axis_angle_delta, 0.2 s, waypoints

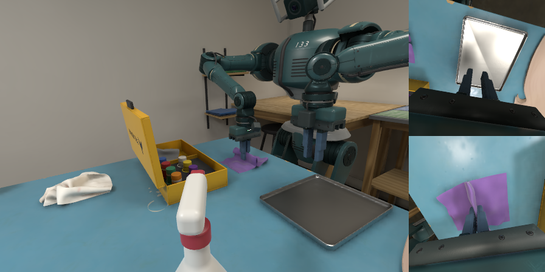R 362 48 28, 1 0 -100, 100 7 1, 4. L 350 325 126, 0 1 -100, -5 100 1, 20. Base. Camera 792 668 338, -38 -88 -29, -91 41 -6

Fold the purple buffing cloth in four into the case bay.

right position: 0.0 0.0 4.3; rotation: 0.09 0.93 0.34 0.3; gripper: 0.0
left position: 0.0 0.0 0.0
base: -0.1 0.0 0.0
